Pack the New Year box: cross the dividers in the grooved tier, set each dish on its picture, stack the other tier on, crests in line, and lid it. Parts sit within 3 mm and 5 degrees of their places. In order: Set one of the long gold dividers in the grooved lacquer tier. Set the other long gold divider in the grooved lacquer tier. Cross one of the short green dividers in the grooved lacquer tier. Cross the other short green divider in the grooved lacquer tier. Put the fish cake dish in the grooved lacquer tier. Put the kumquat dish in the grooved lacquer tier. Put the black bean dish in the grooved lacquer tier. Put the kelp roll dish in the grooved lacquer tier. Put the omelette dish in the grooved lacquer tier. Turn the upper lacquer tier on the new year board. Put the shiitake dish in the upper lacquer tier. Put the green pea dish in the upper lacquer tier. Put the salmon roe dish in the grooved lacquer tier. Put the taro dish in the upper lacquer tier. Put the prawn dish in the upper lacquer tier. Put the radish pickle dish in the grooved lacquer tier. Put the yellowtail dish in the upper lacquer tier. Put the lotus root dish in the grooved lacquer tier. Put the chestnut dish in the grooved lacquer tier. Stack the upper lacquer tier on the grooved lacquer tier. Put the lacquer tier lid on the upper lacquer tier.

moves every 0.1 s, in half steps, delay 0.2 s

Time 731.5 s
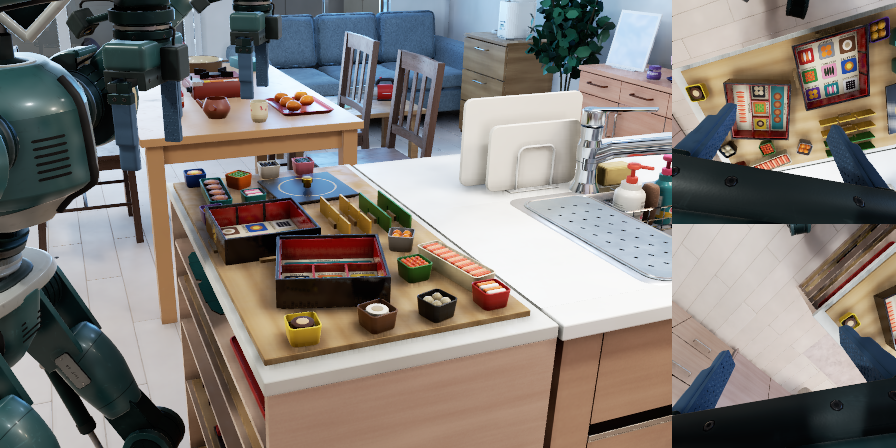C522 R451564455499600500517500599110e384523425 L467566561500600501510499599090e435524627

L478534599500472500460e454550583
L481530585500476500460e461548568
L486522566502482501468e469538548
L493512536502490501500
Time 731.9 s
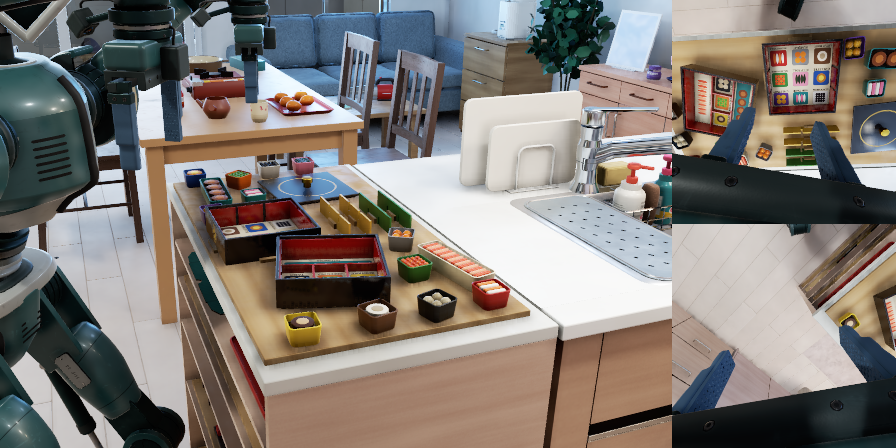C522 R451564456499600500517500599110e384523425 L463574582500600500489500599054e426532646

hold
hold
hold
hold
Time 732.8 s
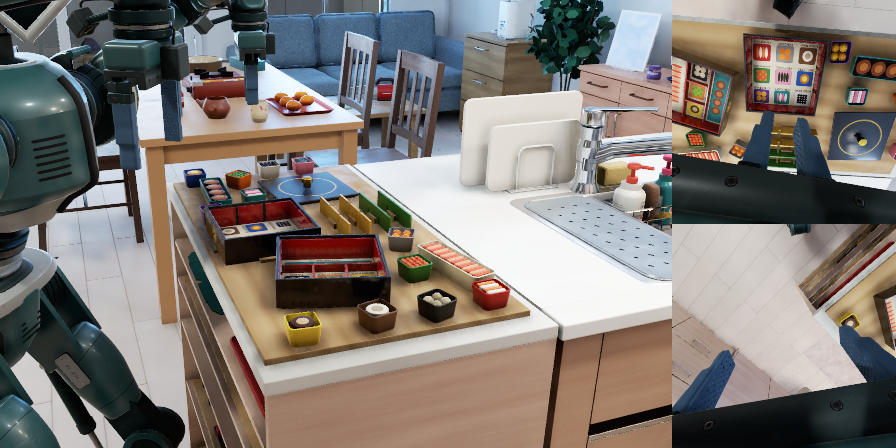C522 R451564455499600500517500599110e384523425 L463579592500600501473499596022e422538653

L571578528500414500500e529532499
L571578528501414498500e531534498
L571578528501414498500e534540497
L571578528501414498500
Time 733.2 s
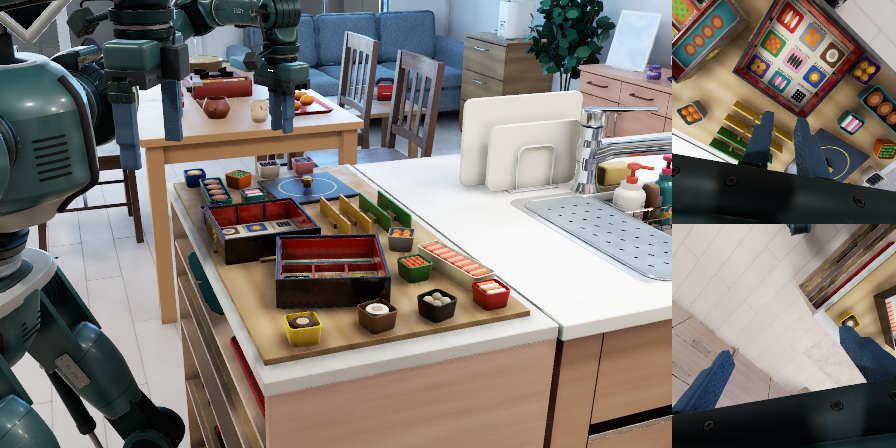C522 R451564456499600500517500599110e384523425 L477594597499600501424499565022e428544653

L571578528500414500500e533534488
L569574527501416498500e535532484
L560566523501426498500
L549550518499442497500
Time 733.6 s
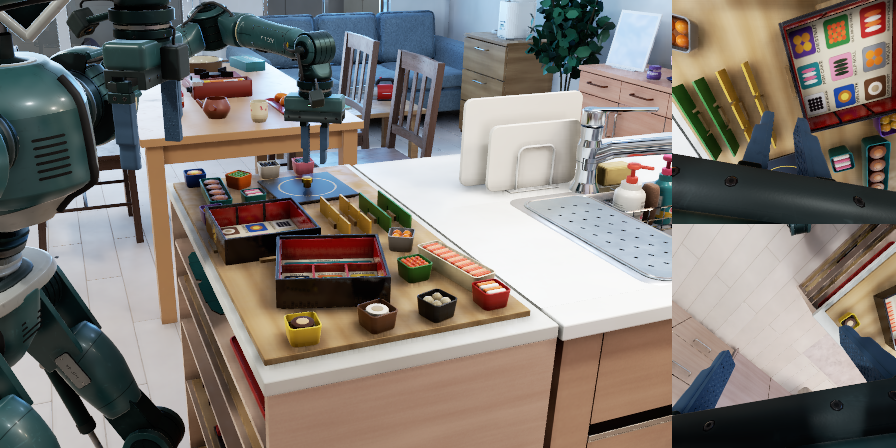C522 R451564455499600500517500599110e384523425 L492611603498600500400498507022e435552650

L528528512499466497500
L510508502
hold
hold
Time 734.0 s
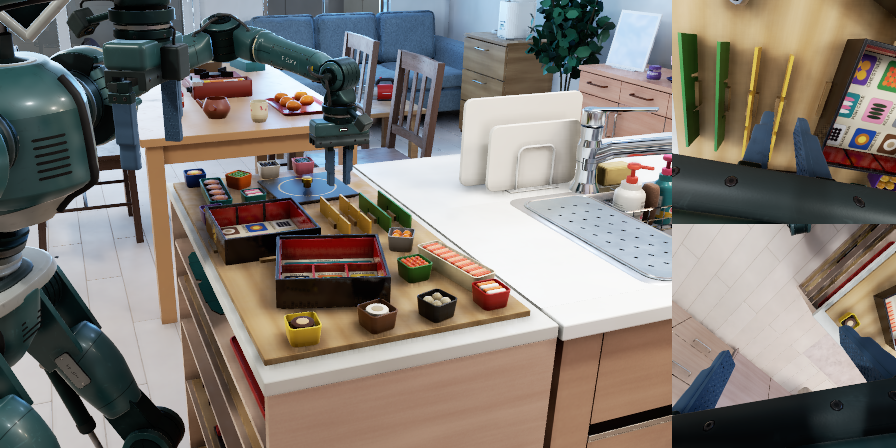C522 R451564456499600500517500599110e384523425 L502622607499600500407499464022e440556647

L500500500
L500500500500500500500
L496514509
L489538521
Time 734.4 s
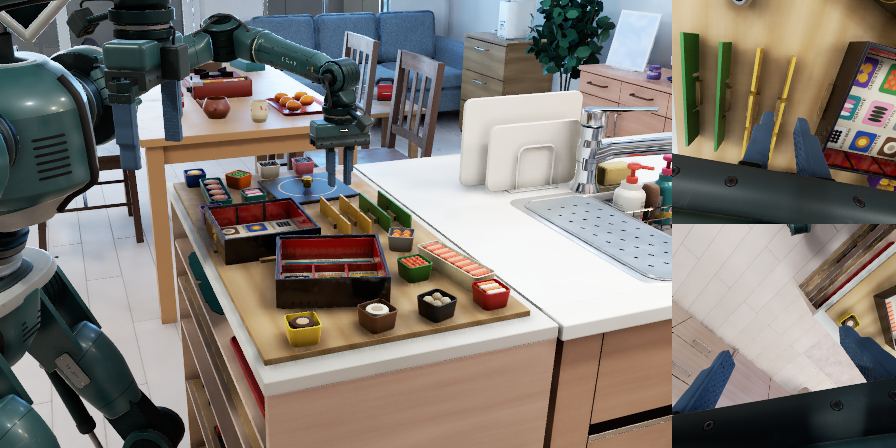C522 R451564456499600500517500599110e384523425 L502622606500600500407500464022e440556647

L485558531e486534522
L485568531e487536521
L489566521e495530511
L494562508
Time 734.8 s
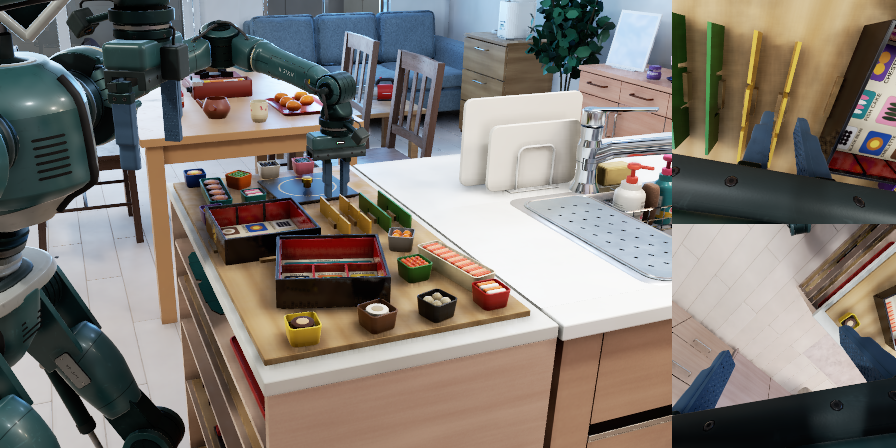C522 R451564456499600500517500599110e384523425 L500631611499600500407499464022e439560650

L499546502
L502522501
L500506500
hold
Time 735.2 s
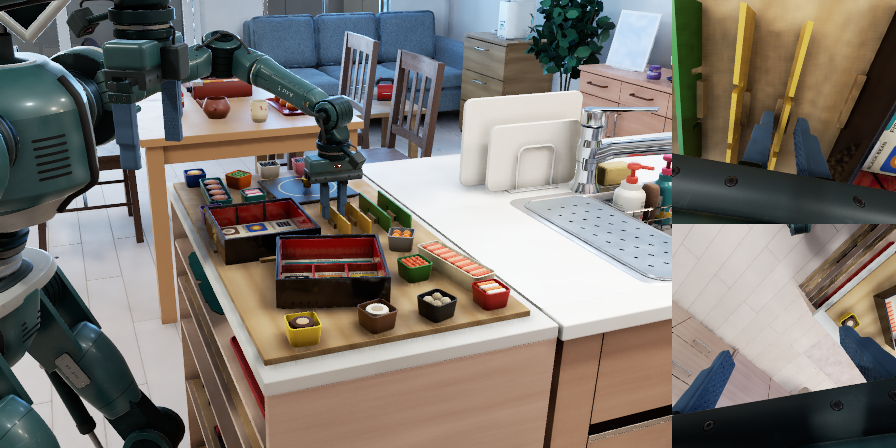C522 R451564456499600500517500599110e384523425 L499642613499600500407499464022e439565651

hold
L500500500500500500478
hold
hold
hold
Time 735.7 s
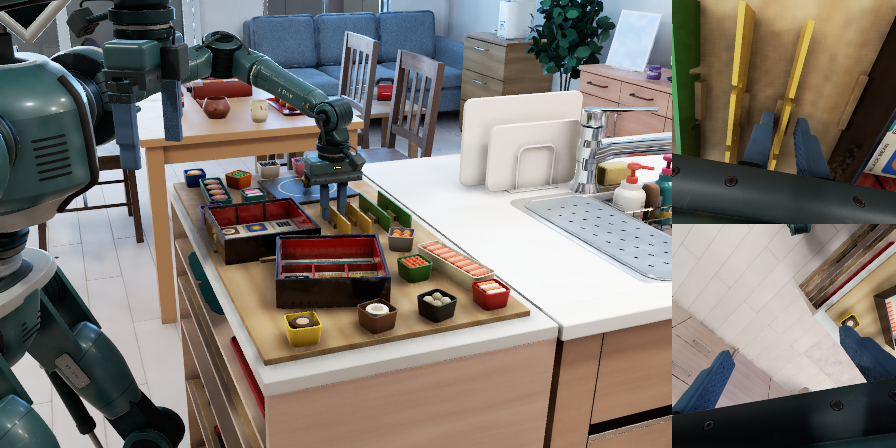C522 R451564456499600500517500599110e384523425 L499643613499600500407499464022e439565651

hold
hold
hold
hold
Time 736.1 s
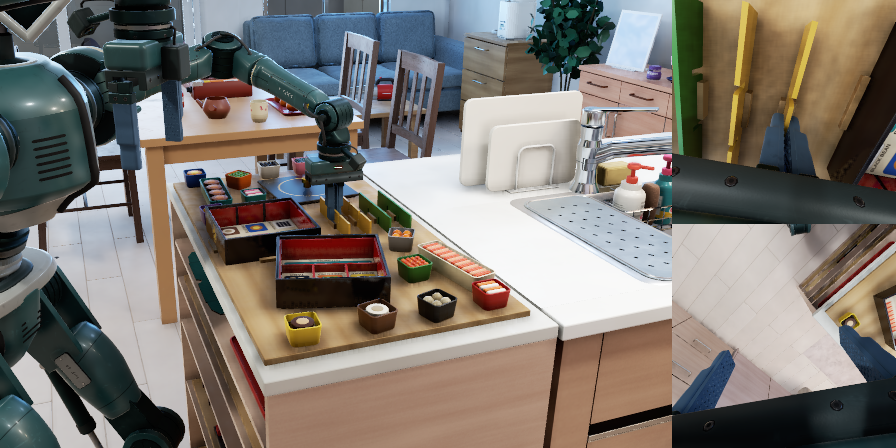C522 R451564456499600500517500599110e384523425 L499643613500600500407500464003e439565651

L496466498
L496432498
L489414491
L475420483
L446450462501500503500
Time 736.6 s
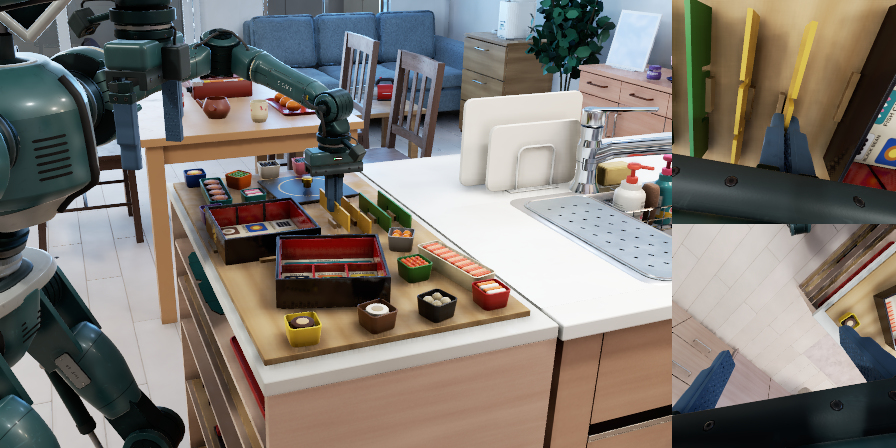C522 R451564456499600500517500599110e384523425 L499636613500600500407500464003e437563652

L419480444503500503500e480486511
L404498434504500502500
L403504436504500502500
L422512448
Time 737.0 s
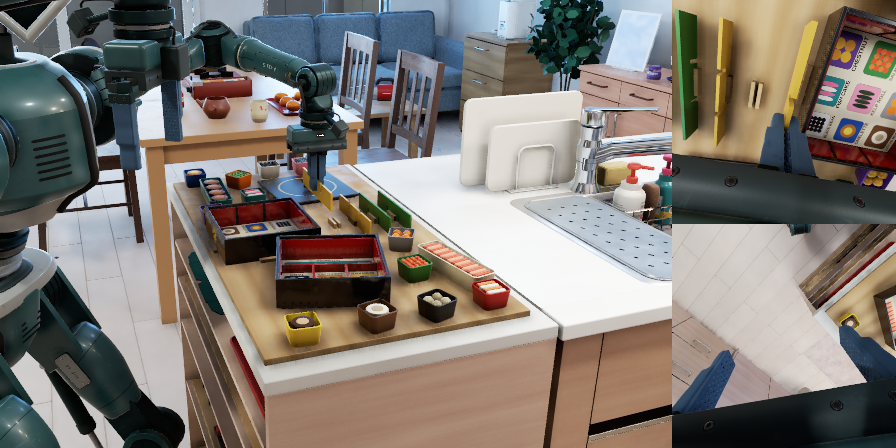C522 R451564456499600500517500599110e384523425 L488625606499600501407499464003e433560655

L445518462501500503500
L470514479
hold
hold
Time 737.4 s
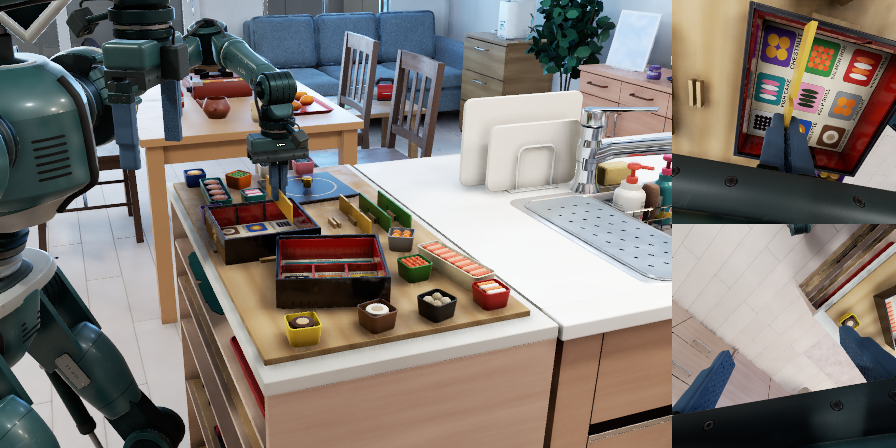C522 R451564456499600500517500599110e384523425 L471627595499600504407500464003e432560655

hold
L502502501
L502508501
L502510501
L502510501
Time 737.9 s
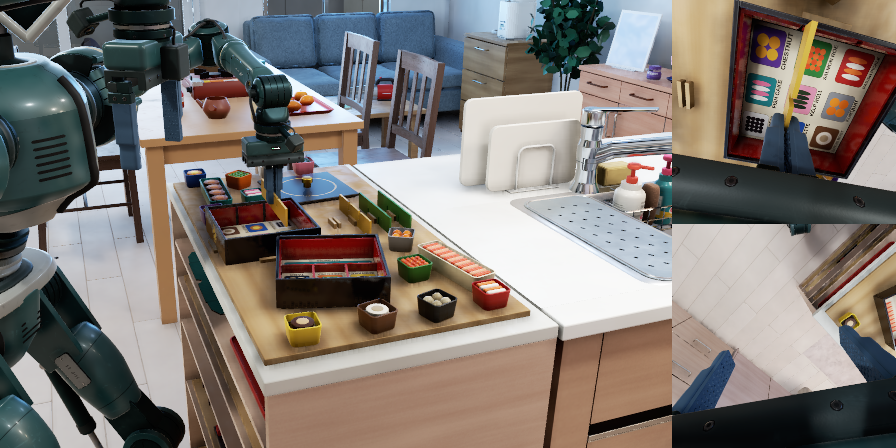C522 R451564456499600500517500599110e384523425 L470627594498600504407499464003e432560655

L502510501
hold
L501502498
L501502498496500498500
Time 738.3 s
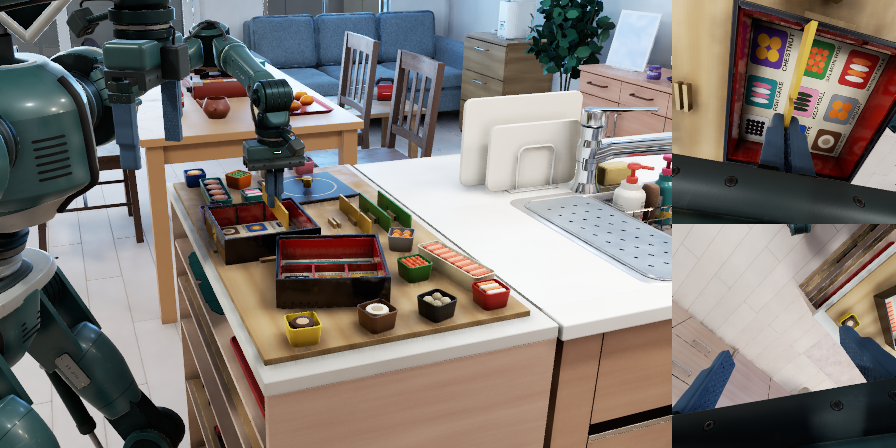C522 R451564456499600500517500599110e384523425 L470630594498600504407499464003e433560655

L500506500493500497500
L499508502
L500508500
L500510500
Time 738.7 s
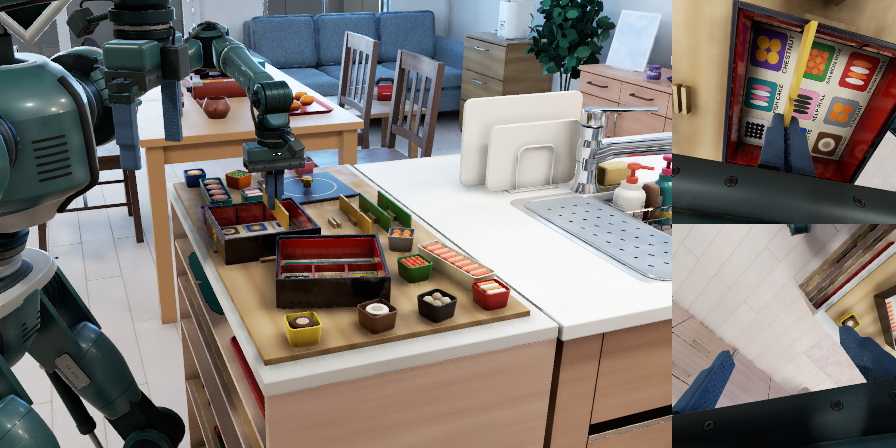C522 R451564455499600500517500599110e384523425 L471631594499600501407500464003e432561656

L500510500
hold
hold
hold
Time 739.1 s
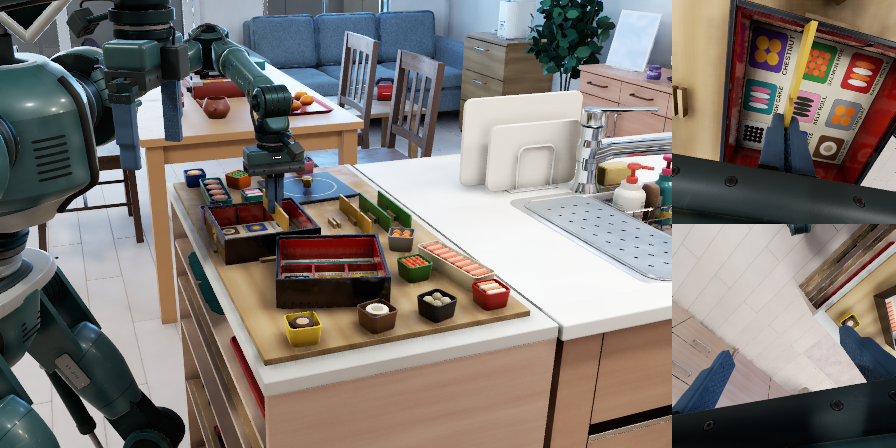C522 R451564455499600500517500599110e384523425 L471633594499600500407499464003e432562656

L498516499
L498532499e505502498
L498538499
L500534500
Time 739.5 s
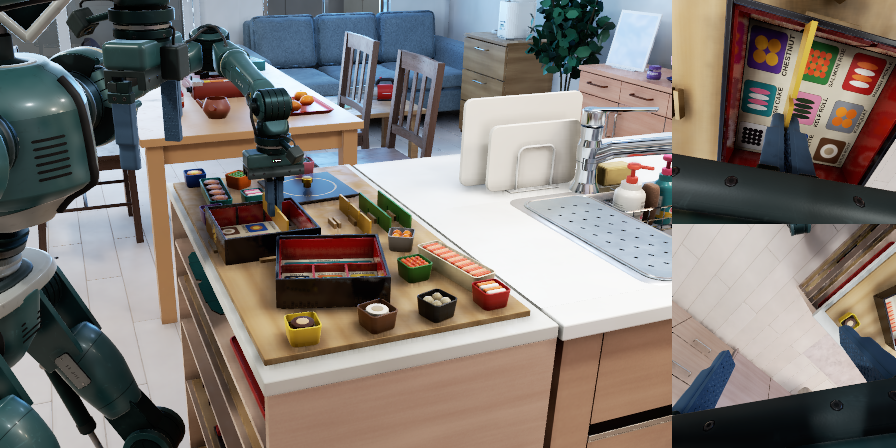C522 R451564455499600500517500599110e384523425 L470635594499600501407500464003e432563656

L500524500e504518502
L500512500e501518503
hold
hold
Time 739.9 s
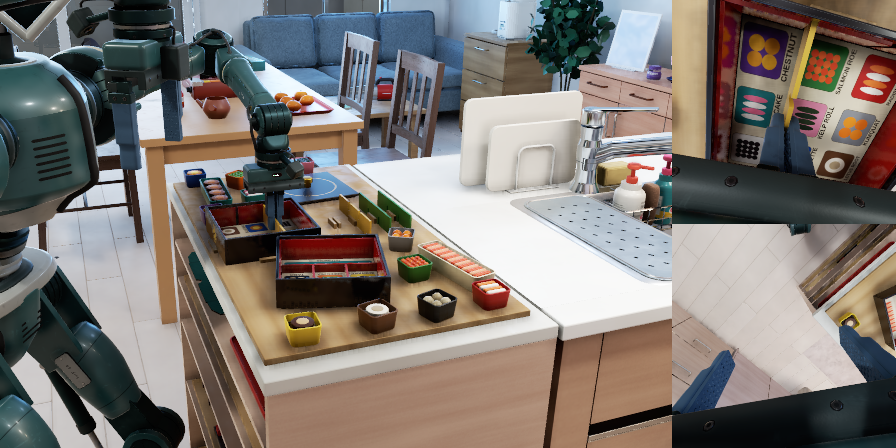C522 R451564456499600500517500599110e384523425 L470641594499600500407500464003e434565655

hold
L500500500500500500519
hold
hold
hold
